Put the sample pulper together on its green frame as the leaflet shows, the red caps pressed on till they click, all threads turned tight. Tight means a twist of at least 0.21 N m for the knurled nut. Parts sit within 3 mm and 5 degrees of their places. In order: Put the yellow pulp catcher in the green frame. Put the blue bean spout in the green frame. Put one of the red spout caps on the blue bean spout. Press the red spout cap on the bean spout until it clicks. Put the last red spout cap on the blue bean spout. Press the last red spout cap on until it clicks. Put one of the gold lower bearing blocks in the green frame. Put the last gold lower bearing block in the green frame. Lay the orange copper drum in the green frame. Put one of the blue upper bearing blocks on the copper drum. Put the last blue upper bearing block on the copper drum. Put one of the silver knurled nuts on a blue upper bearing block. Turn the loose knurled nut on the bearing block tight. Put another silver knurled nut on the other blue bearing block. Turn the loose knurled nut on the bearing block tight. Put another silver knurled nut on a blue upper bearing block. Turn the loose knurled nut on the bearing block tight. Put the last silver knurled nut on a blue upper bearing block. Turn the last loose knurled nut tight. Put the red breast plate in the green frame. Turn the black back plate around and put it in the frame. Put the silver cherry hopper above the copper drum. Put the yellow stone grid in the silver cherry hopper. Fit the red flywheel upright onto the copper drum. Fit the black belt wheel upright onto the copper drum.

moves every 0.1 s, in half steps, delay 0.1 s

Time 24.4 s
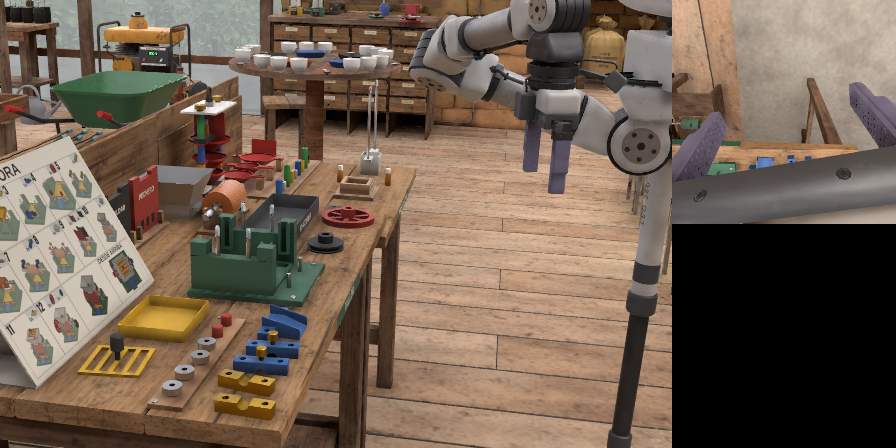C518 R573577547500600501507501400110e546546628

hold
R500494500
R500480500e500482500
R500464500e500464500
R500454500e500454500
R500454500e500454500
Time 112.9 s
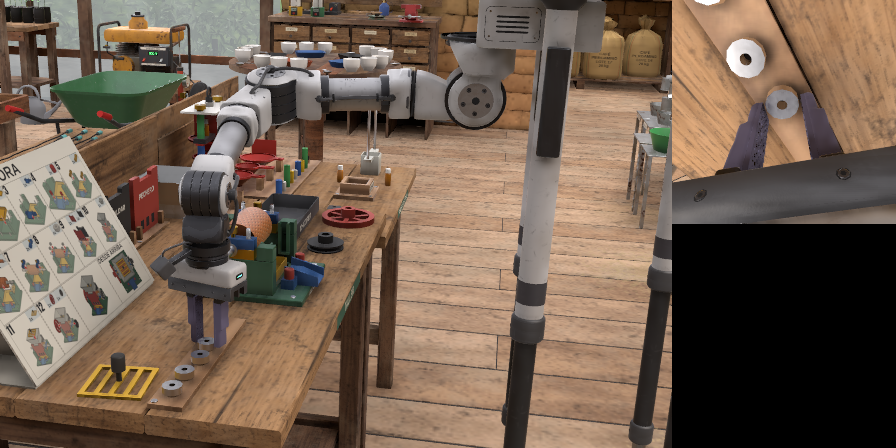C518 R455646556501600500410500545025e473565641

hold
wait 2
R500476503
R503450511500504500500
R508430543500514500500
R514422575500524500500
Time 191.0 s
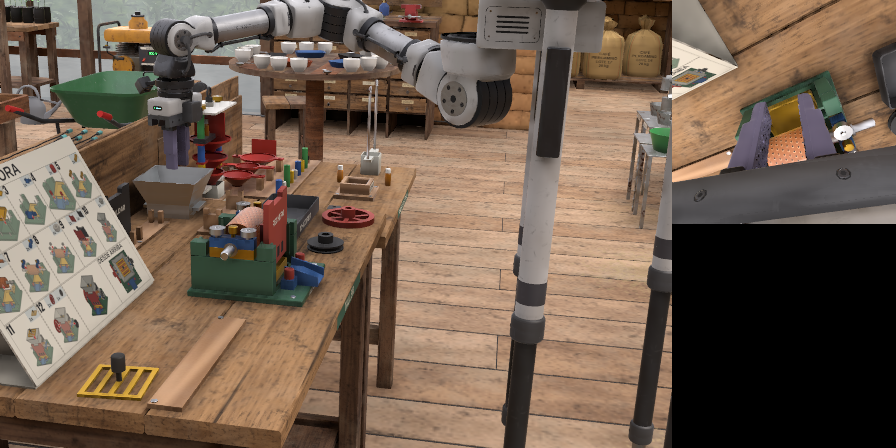C518 R423600650501600499560500580026e500534699

R429502527501580501500
R429502527500578500500
R429506527500578500500
R429510527500580500500
R430514526501578501500
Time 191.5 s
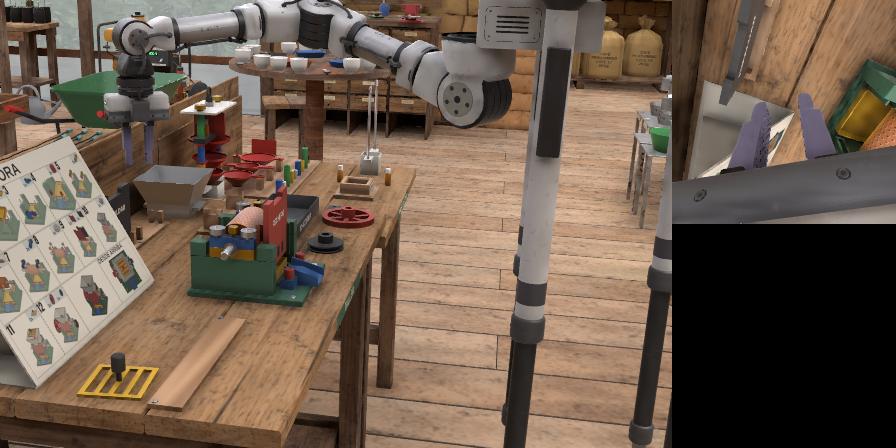C518 R406602657501600499597499525026e490537687

R435520524501572501500
R449526519501556501500
R470532512500534500500
R486526505500514500500
R494512503501504501500
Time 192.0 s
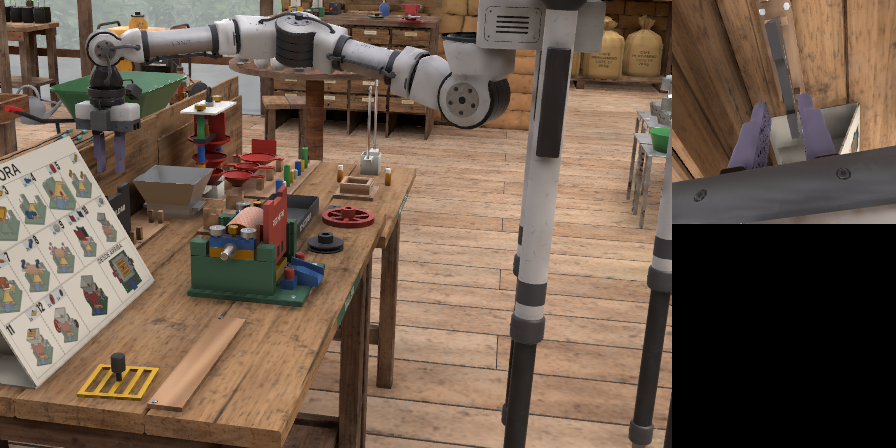C518 R394608661501600500598499481026e482545678

R499502501
hold
hold
R503522497499500501500
R507548496
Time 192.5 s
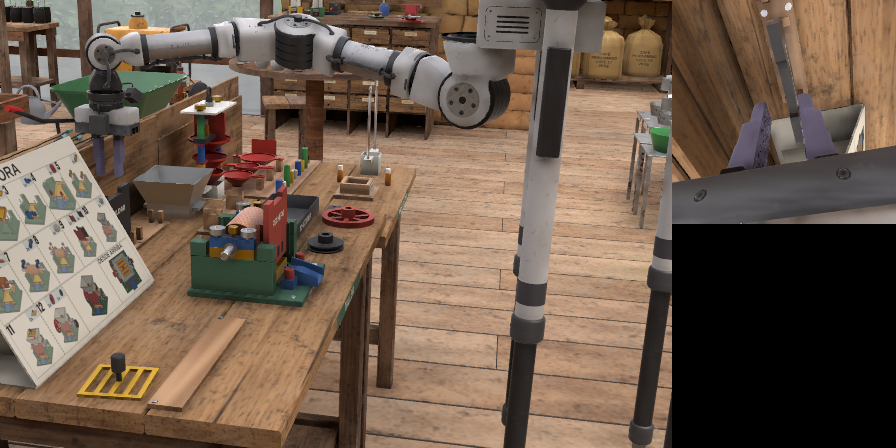C518 R394610661500600500598500481026e483545679

R506568497
R503574497
R501560499
R500540500501500501500
R500518500
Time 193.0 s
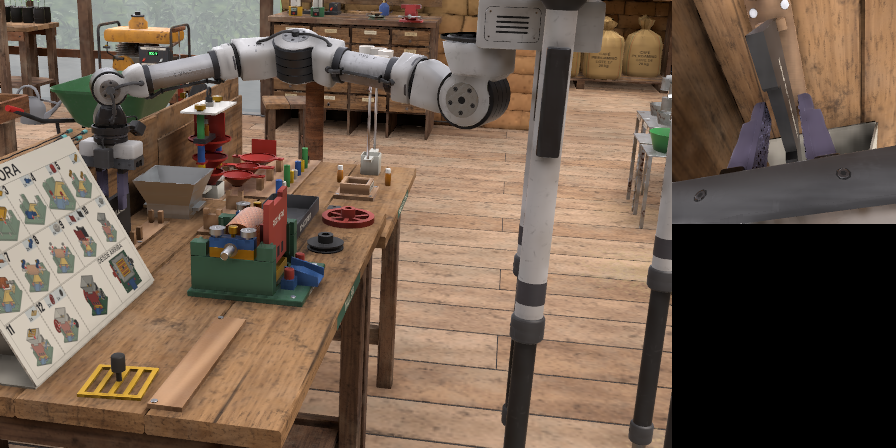C518 R395627661499600500598501481026e482552680

hold
hold
R500500500500500500474
hold
hold
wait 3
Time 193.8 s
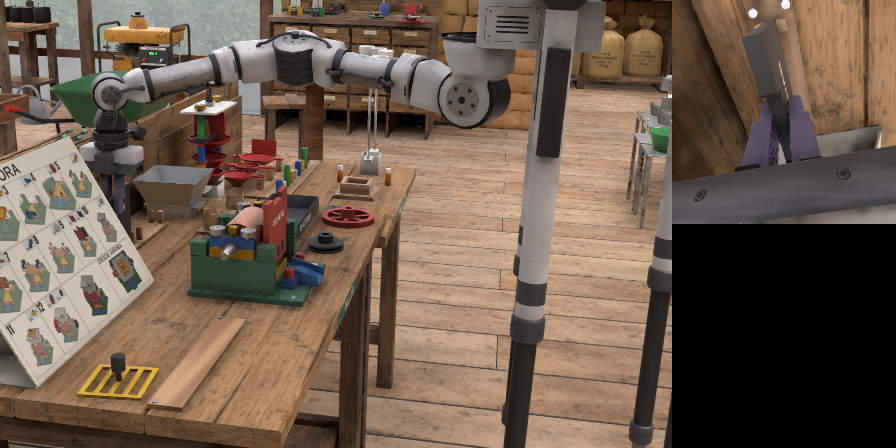C518 R395627661499600500598501481010e482553680

hold
hold
R497476500
R500448500500498500500
R507426496500486500500
R516420493501472501500
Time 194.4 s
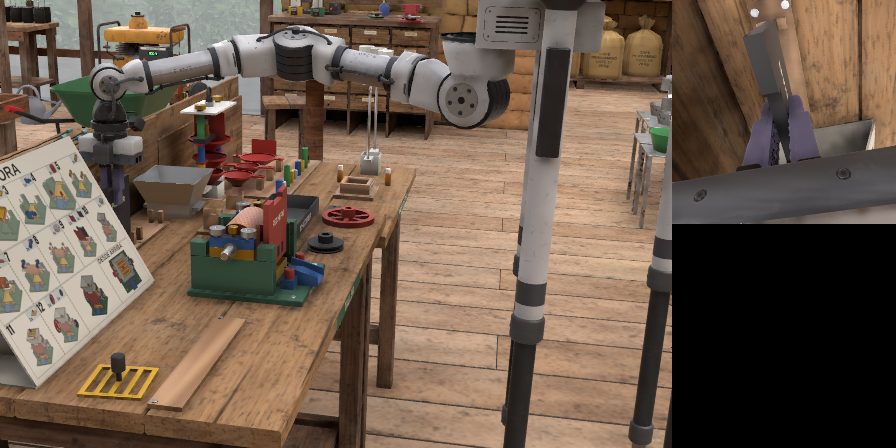C518 R396616660499600500599501488010e483548681

R529436486500454500500
R538456482500438500500
R541472479500430500500
R541476479500428500500
R541476479501428499500
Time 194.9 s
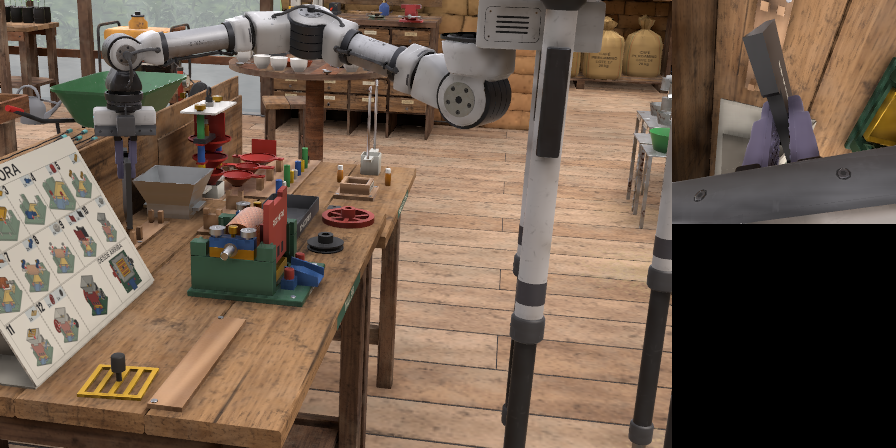C518 R405607656499600500591501541010e490540688

R543476481501428499500
R544476480500428500500
R544478480500428500500
R543478478500428500500
R541476479501428499500
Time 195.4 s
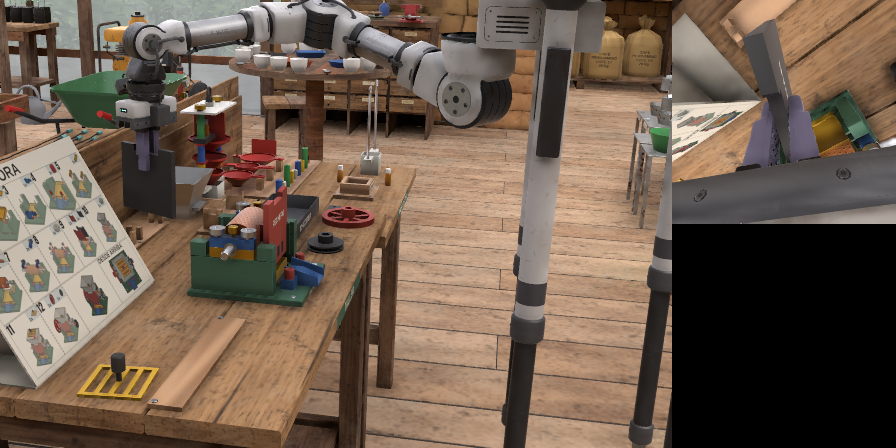C518 R417601650499600500545500589010e496536695

R541476479501428499500
R541476479500428500500
R543478481500428500500
R543478481500428500500
R543476478500428500500
